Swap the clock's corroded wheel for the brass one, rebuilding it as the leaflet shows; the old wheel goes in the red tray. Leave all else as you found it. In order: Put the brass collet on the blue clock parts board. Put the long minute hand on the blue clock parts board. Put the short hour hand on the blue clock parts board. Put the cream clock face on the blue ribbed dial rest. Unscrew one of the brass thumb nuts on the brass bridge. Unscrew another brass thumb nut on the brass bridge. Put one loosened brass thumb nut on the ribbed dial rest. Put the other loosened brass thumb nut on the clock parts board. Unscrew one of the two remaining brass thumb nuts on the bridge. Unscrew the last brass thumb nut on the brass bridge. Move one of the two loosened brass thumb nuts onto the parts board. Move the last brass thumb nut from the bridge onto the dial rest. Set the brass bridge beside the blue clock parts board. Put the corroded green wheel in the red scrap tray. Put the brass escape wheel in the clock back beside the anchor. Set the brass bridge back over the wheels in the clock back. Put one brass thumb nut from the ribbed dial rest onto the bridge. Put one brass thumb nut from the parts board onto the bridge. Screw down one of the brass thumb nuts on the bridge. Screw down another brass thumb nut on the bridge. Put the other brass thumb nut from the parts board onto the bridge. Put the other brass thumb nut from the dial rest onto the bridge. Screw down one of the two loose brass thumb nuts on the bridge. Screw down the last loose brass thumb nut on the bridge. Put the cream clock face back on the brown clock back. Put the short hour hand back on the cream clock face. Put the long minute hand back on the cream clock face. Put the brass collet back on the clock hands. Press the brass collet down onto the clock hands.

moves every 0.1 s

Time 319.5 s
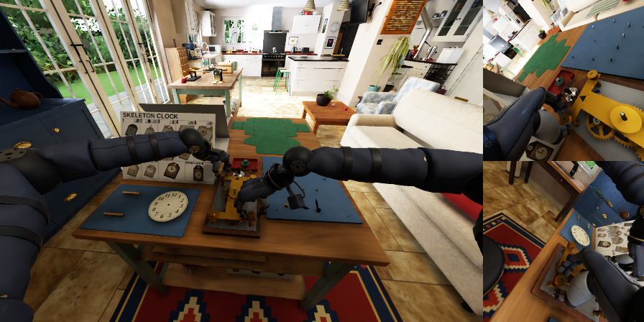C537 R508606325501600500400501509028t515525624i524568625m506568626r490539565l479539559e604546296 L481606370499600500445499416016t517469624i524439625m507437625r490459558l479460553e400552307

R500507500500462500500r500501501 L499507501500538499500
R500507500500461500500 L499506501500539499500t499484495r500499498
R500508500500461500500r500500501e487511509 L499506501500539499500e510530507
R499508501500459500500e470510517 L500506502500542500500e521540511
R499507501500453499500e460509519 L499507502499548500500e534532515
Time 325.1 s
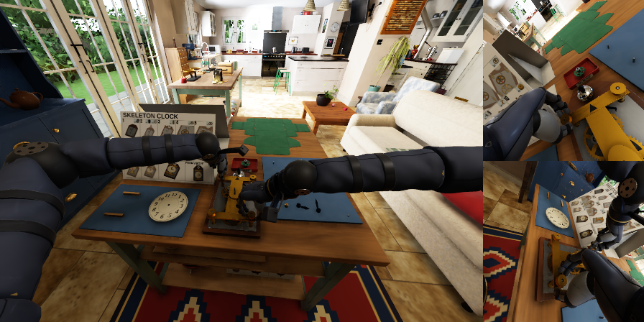C537 R508607324501600500417500556029t515525624i524569626m507569625r490540565l478539557e604541295 L481607371500600499496499400016t517469624i524438625m506437625r490460561l479460555e407551310

R500507501500466500500l501500502 L499507500500535500500l500500498
R500507501500465500500e499513504 L498507500500536499500t499484495r500499497l500500498e483504490
R500507500500464500500e496519507 L498507501500537499500e487504492
R500507500500463500500e492524510 L499508501500538499500e493508496
R500508500500462500500e486525513 L499508501500538499500i498508497r500499499l500499499
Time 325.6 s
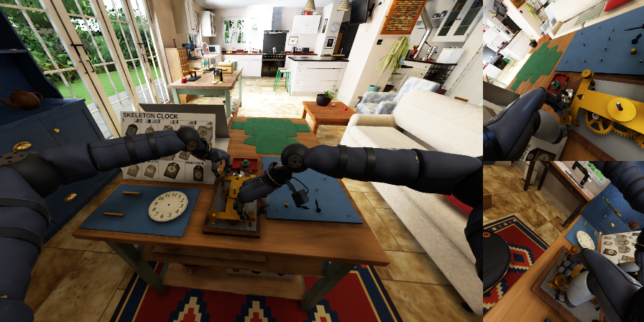C537 R508606325501600501401501488029t515525624i524569626m507569625r490540566l479539559e603549297 L481607370500600499429499429016t516469624i524439625m506437625r490459557l479460552e399553307

R499508501500461500500e480520515 L499507501500539499500
R499508501500461500500e475514516 L499507502500539499500e509528506
R500507500500459500500e470510516 L499507502500542499500t498484495r499499499l500499499e520541510
R500507500500453500500e462507518 L499507502500548500500e534534516
R500507501500449500500e455504518 L499508502500553500500e546515520
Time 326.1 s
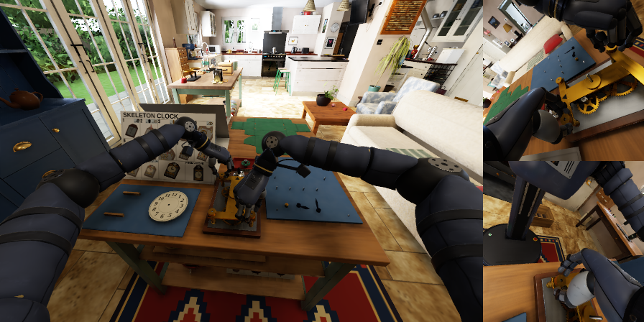C537 R508606325500600501431500427029t515525624i524569626m507569625r490540566l479539559e589557305 L481606371499600500400499492016t516469624i524438625m506437625r490458556l478458551e408567311

R499508501500450499500e455502516 L500508502499551499500e552500520
R499508501500458499500e461499511 L500507501499544499500e551493517
R500508501500475499500 L501507501500526500500
L501507501500509500500
R501507500
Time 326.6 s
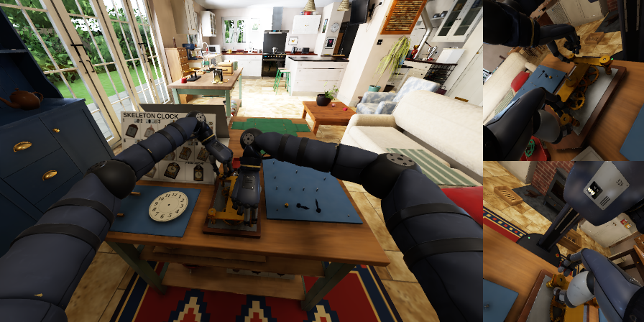C537 R508607325500600500484500401029t515525624i524569626m507569625r490540566l479539559e574557310 L480607371501600500414500550016t516469624i524438625m506437625r490458556l478458551e426567317

L502507501
hold
hold
R501508501
Lt497484495r500499500
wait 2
Rt500505500i499494500m500495500 Lt498489497i499505499m500506498
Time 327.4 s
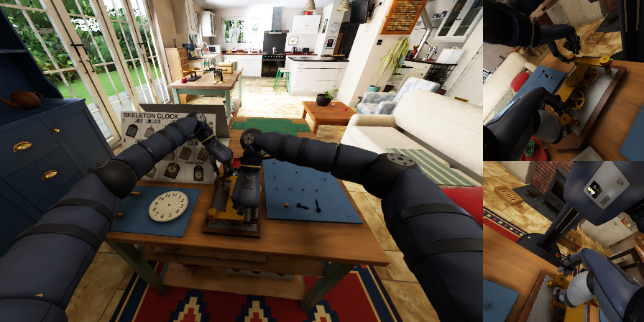C537 R508607325500600500484500401029t515525624i524569626m507569625r490540566l479539559e574557310 L481607371500600500414500550016t516469624i524438625m506437625r490457556l478458551e426567318

R500508500500501500500 L501507501500499500500t499497499i500502499m500502499
R500507500500503500500t500505500i500494500m500494500 L501507501500497500500t500501500i500499500m500499500
R500507501500506500500t500504500i500498500m500495500 L501507501499493500500t500502500i500498500m500498500
R500507501500515500500t501502499i500497499m500499499 L500508501499484500500t500503500i500497500m500497500
R500508500500526500500t501509498i499493498m499496498r500500498l500500499 L500508500500473500500t499503500i500496500m500496500
